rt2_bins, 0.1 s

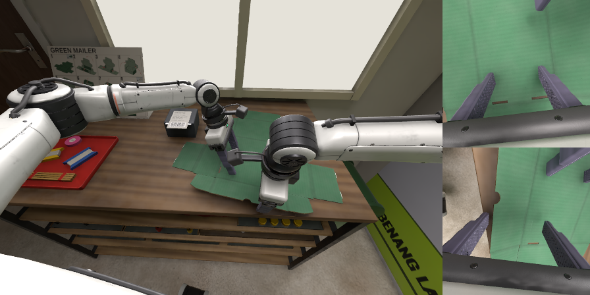R 415 -40 46, 27 0 -96, 96 -1 27, 100. L 521 62 18, 0 -35 -94, -100 1 0, 80. Base. Camera 147 19 460, 69 17 -71, 24 -97 0

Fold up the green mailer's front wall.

0 134 127 135 128 125 128 56 128 128 128 128 128 128 95 128 128 128
